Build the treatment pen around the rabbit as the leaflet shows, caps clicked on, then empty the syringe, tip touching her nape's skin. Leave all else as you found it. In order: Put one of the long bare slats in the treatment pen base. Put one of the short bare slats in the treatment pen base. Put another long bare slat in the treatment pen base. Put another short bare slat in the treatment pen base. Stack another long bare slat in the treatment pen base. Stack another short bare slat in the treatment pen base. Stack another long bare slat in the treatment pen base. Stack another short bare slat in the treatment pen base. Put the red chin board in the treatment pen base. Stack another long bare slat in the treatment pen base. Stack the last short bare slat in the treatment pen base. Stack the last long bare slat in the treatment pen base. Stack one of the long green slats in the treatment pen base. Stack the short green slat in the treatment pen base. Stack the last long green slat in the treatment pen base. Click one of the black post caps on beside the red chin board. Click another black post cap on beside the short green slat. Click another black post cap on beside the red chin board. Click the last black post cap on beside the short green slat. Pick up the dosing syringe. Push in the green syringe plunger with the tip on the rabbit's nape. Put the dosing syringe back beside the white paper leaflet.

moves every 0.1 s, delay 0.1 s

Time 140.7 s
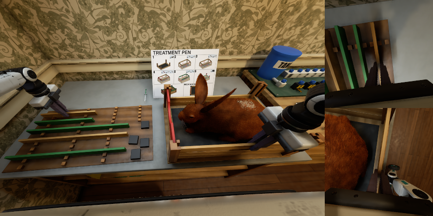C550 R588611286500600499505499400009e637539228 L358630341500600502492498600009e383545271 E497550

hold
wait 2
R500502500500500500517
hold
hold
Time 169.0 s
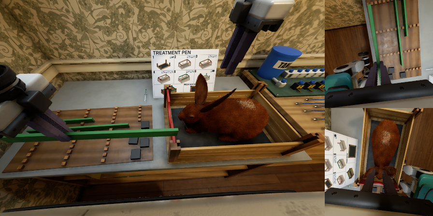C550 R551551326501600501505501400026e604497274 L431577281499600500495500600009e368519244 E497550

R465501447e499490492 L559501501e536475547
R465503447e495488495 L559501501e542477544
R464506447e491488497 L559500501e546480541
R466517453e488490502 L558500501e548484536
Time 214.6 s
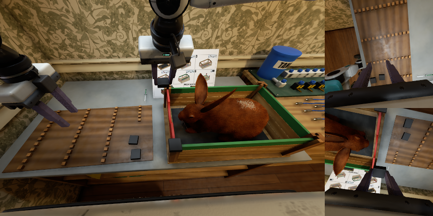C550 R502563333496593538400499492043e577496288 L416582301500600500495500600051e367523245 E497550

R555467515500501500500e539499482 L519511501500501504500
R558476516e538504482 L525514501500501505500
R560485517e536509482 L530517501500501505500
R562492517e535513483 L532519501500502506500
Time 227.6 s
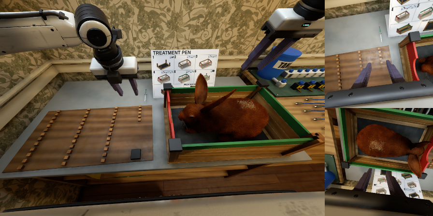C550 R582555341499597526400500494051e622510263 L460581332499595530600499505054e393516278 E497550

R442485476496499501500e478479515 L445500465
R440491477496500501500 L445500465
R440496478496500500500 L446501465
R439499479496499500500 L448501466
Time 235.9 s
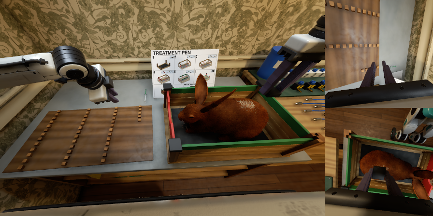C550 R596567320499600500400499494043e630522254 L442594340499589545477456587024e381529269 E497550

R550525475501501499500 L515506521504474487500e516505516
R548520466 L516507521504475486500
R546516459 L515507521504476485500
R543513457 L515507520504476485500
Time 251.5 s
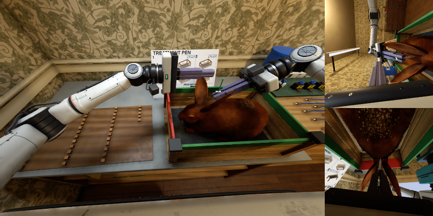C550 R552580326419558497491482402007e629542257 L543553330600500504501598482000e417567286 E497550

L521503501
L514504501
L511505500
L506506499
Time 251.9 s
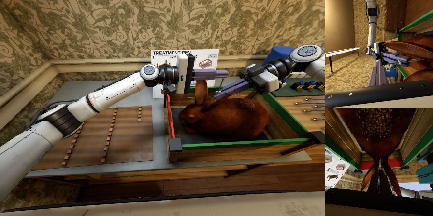C550 R552580326419558497491482402007e629542257 L556555330600500505501598483000e426567288 E497550

L502505499
L500504499
L500504500
L500505499
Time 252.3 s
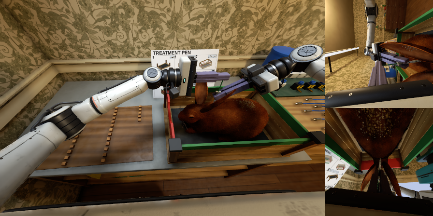C550 R552580326419558497491482402007e629542257 L558557330600500505501598482000e427568288 E497550

L500506499
L500505499
L500505499
L500505499
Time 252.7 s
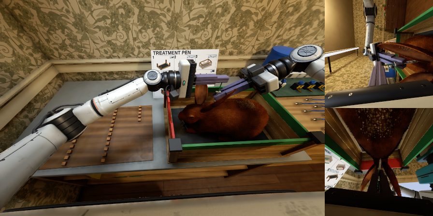C550 R552580326419558497491482402007e629542257 L558559330600500505501598482000e427570287 E497550

L500505499
L500505499
L500505499
L500505499
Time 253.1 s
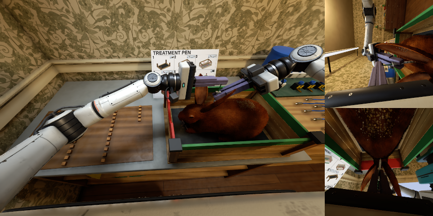C550 R552580326419558497491483402007e629542257 L558561329600500505501598482000e427571286 E497550

L500505499
L500505499
L501505500
L501505499
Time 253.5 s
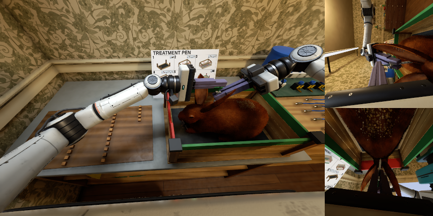C550 R552580326419558497491483402007e629542257 L558563329600500505501598483000e428573285 E497550

L500505499
L500505499
L500505500
L500504500
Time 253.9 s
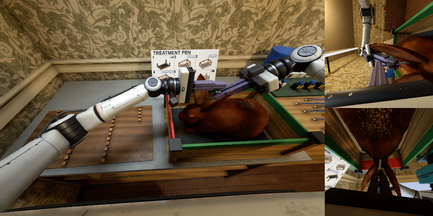C550 R552580326419558497491482402007e629542257 L558565328600500505501598482000e428574284 E497550

L500503500
L500502500
hold
hold
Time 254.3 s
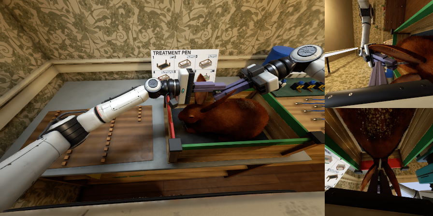C550 R552580326419558497491482402007e629542257 L558566328600500505501598483000e428575284 E497550

L500502500
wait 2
L498496501500500501524e496493504
L493491502e491490505
L477491501e479494499
L461495499e466499491
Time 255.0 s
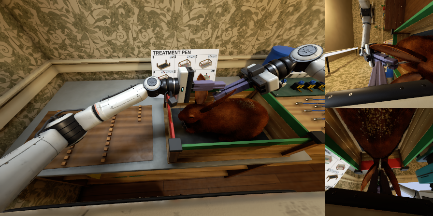C550 R552579326419558497491482402007e629542257 L557565329600500505501598482000e426573285 E497550

L447497498e457502485
R501500501 L440497497e454502480
R504493502 L438496497e455501476
R508482504 L439496496501501500500e458498475
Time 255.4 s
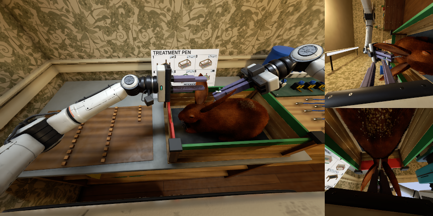C550 R552579326419558497491482402007e629542257 L535563328600501506500598482024e408573279 E497550

R512463506 L445496496505502504500
R513447508498501500500 L451495496509504508500
R510439508496502499500 L455494495513505512500
R503438506495503499500e491480516 L457495494515506515500e486486495
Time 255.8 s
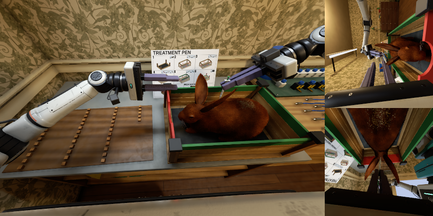C550 R557564329419559497490481402007e629539259 L510561326600507504494599490024e392569270 E497550

R491446503492506500500 L457494495516506516500e478470493
R478459501487509500500 L456495496515505515500e476463492
R466477498482513500500 L455493496516505515500e481471490
R457491495478516500500 L456495496516506516500e485479489
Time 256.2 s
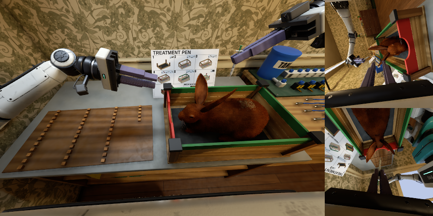C550 R554541330419559496481469407007e624531266 L491559324596529501471595514024e381557266 E497550

R452498493476517500500 L457495496515506516500e487479490
R450499494476517500500 L458494497514505515500e488481489
R449501494476517500500 L466495498513505513500e491485491
R450503494475518499500 L477496498510504510500
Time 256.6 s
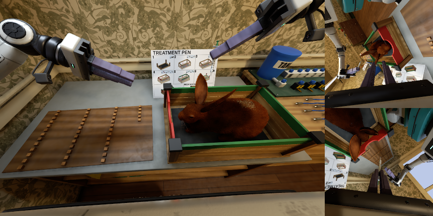C550 R533539328419559496460440431007e621528270 L471556322587550503453580538024e375548261 E497550

R452507495475518499500 L493498499505502505500
R453512497476517500500 L505499501
R454518500476517500500e485495515 L507500501
R456523502476518500500e483496516 L503500500
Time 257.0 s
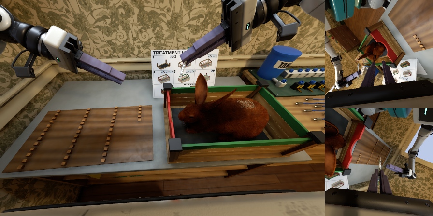C550 R511542326419559495445422470007e615526277 L467555322582557505447571547024e374545260 E497550

R457527503476518499500e482499516
R458529504476518499500e479499517
R459528504477517499500e476499518
R462527504479516499500e477500516
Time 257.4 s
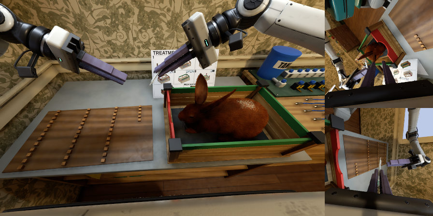C550 R492553327419558495442420515007e606525285 L468555322582557505447571546024e374545260 E497550

R472521503484513500500e482501512
R482513502490508500500e490500506
R492506501495504500500
hold
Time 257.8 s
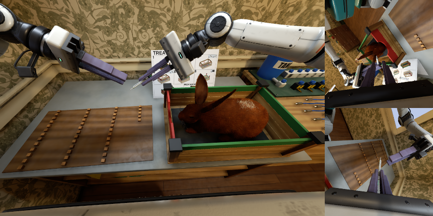C550 R479562328418558496447428545007e598525291 L468555322582557505447571546024e374545260 E497550

hold
L507505500
L513510500
L516511500501500501500
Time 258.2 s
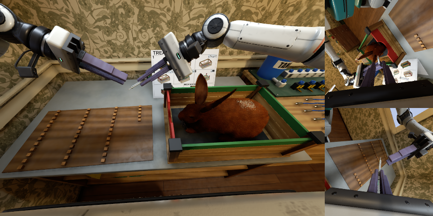C550 R478562328418557496448429546007e597524291 L469556322582557505448571547024e375545261 E497550

L514510500
L509506499
hold
L500500500
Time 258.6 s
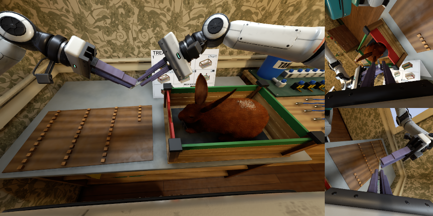C550 R478562328418557496448429546007e597524291 L474560322581558505447570547024e376547263 E497550

hold
L500500500500500499476
hold
L500500500500500500500
hold
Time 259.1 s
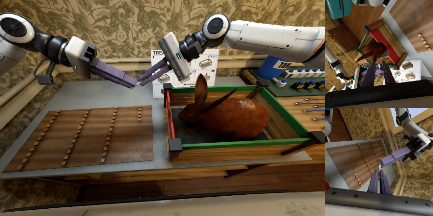C550 R478562328418557496448429546007e597524291 L475560322582557505447571547024e376547262 E497550

hold
L500500500
hold
hold
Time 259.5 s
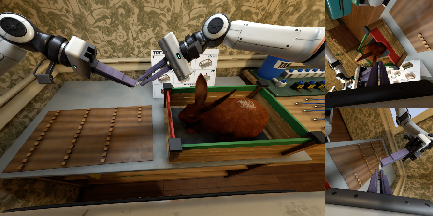C550 R478562328418557496448429546007e597525291 L474560322582557505447571547005e376547262 E497550

R500501500500500500523
hold
hold
hold
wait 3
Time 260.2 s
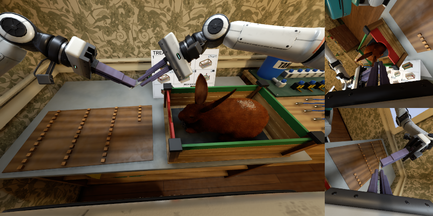C550 R478562328418557496448429546007e597525291 L474560322582557505447571547005e376547262 E497550

hold
hold
hold
R503497500
R510492501
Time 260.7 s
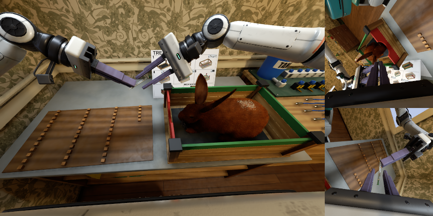C550 R478562328418557496448429546030e597525291 L474560322582557505447571547005e376547262 E497550

R519486501 L499503503500499502500
R527480501 L498509509501496504500
R531476501 L497518520503491509500
R530473502 L495527531505486514500
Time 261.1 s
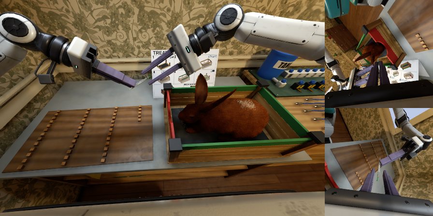C550 R486557328418557496448429546030e602524287 L474562323580560508444569546005e376547263 E497550

R529472502e514491487 L493534539506483518500
R529472502e511488488 L491538542507482519500
R525475502e509492490 L490537543508481520500
R518481501 L489537543508480520500
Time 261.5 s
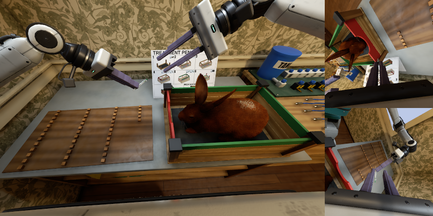C550 R500544329418557496448429546030e609520282 L471576339559575529420549535005e380544268 E497550

R511489500 L489536542507480520500
R505495500 L489535540507480521500e534497529
L490532535507481520500e536500527
L493527527507484517500e534503522
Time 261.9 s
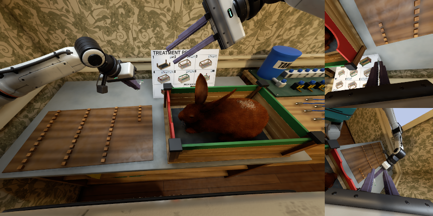C550 R505539329418557496447429546030e611519280 L467592357522584549402519512005e392543279 E497550

L496526520505488512500e530506517
L499527517503494506500
L501529515
L503529514
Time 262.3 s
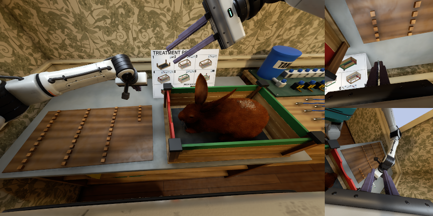C550 R505539329418557496447429546030e611519280 L465604368497582557400500495005e405546287 E497550

L504530511
L506530509
L506530509
L506530508e514512502
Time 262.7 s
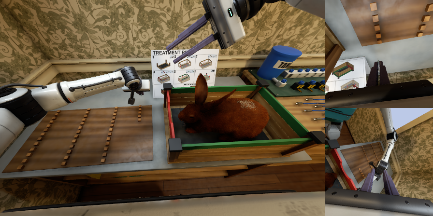C550 R505538329418557496447429546030e611519280 L466616372497582557400500495005e410553288 E497550

L506527507
L505522506
L502515503
L501506501
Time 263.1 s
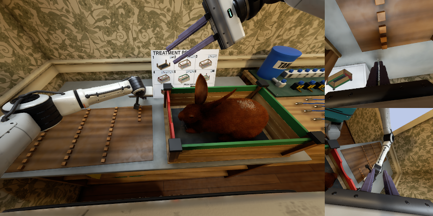C550 R505539329418557496447429546030e611519280 L469630376497582557400500495005e416558289 E497550

hold
L500500500
hold
L500501500
L500504499
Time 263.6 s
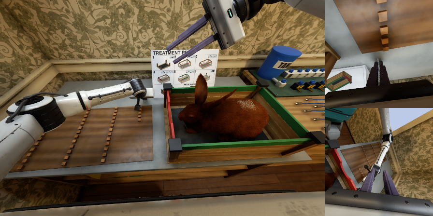C550 R505539329418557496448429546030e611519280 L469631377497582557400500495005e417559289 E497550

L500507499
L500507499
L500504500
L500502500
